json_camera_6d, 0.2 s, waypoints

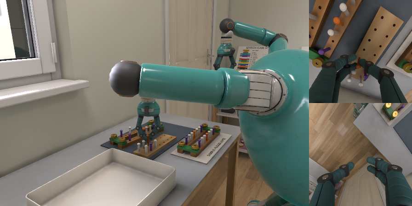R 367 -157 1264, 3 96 27, -97 9 -22, 29, tips 0 -24 145, 12 23 147, -12 23 147. L -21 133 977, 2 97 26, 98 3 -19, 3, tips 0 5 144, 12 -17 147, -12 -12 147. Base. Camera 445, -2 -96 -27
{"right": {"position": [0.367, -0.157, 1.264], "rotation": [0.233, 0.252, -0.939, -0.972, 0.091, -0.217], "gripper": 0.029, "thumb": [0.000, -0.024, 0.145], "index": [0.012, 0.023, 0.147], "middle": [-0.012, 0.023, 0.147]}, "left": {"position": [-0.021, 0.133, 0.977], "rotation": [0.188, -0.259, 0.947, 0.982, 0.034, -0.186], "gripper": 0.003, "thumb": [0.000, 0.005, 0.144], "index": [0.012, -0.017, 0.147], "middle": [-0.012, -0.012, 0.147]}, "base": [0.000, 0.000, 0.000]}

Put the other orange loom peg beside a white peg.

{"right": {"position": [0.367, -0.157, 1.264], "rotation": [0.233, 0.252, -0.939, -0.972, 0.091, -0.217], "gripper": 0.030, "thumb": [0.000, -0.023, 0.145], "index": [0.012, 0.023, 0.147], "middle": [-0.012, 0.023, 0.147]}, "left": {"position": [-0.023, 0.100, 0.972], "rotation": [0.197, -0.259, 0.946, 0.980, 0.036, -0.194], "gripper": 0.000, "thumb": [0.000, 0.000, 0.142], "index": [0.012, -0.018, 0.147], "middle": [-0.012, -0.004, 0.144]}, "base": [0.000, 0.000, 0.000]}
